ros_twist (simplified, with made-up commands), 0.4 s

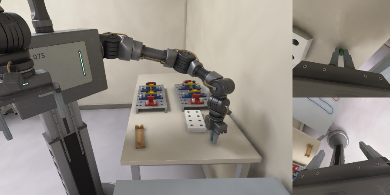R 353 -160 389, 0 0 -100, 0 -100 0, 110. L 529 496 23, 0 0 -100, 87 -49 0, 16. Camera 801 -205 611, -66 61 -43, 70 71 -6

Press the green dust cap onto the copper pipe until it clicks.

right_twist: {linear: {x: 0.000, y: 0.000, z: 0.000}, angular: {x: 0.00, y: 0.00, z: 0.00}}
right_gripper: {position: 0.110}
left_twist: {linear: {x: -0.190, y: 0.055, z: 0.122}, angular: {x: -0.01, y: 0.00, z: 0.29}}
left_gripper: {position: 0.000}
